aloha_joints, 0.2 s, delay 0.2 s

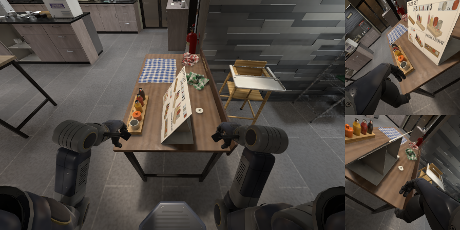R joints -12 13 18 136 0 -111 -7, 383 -213 983, 0 1 -100, 100 -1 0, 39, tips 15 20 124, 24 74 125, 6 74 125, -10 40 66, -22 39 60. L joints 59 27 -58 135 22 -110 18, 383 217 992, -1 1 -100, -100 1 1, 40, tips 15 -19 124, 24 -74 126, 7 -75 125, -10 -40 66, -22 -39 60. Torso joints 601. Base. Head 0 49. Camera 111 -1 1460, 66 0 -75, 0 -100 0
[1.022, 0.478, -1.007, 2.362, 0.380, -1.916, 0.322, 0.42, 0.015, -0.019, 0.124, 0.024, -0.074, 0.126, 0.007, -0.075, 0.125, -0.010, -0.040, 0.066, -0.022, -0.039, 0.060, -0.205, 0.236, 0.314, 2.365, 0.002, -1.946, -0.114, 0.41, 0.015, 0.020, 0.124, 0.024, 0.074, 0.125, 0.006, 0.074, 0.125, -0.010, 0.040, 0.066, -0.022, 0.039, 0.060, 0.601, 0.000, 0.000, 0.000, 0.002, 0.849]

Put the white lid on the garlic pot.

[1.040, 0.470, -1.003, 2.366, 0.388, -1.914, 0.307, 0.42, 0.015, -0.020, 0.124, 0.024, -0.074, 0.126, 0.007, -0.075, 0.125, -0.010, -0.040, 0.066, -0.021, -0.039, 0.060, -0.215, 0.236, 0.305, 2.374, -0.009, -1.952, -0.105, 0.42, 0.015, 0.020, 0.124, 0.024, 0.075, 0.125, 0.006, 0.074, 0.125, -0.010, 0.040, 0.066, -0.021, 0.039, 0.060, 0.601, 0.039, -0.082, 0.002, 0.003, 0.849]
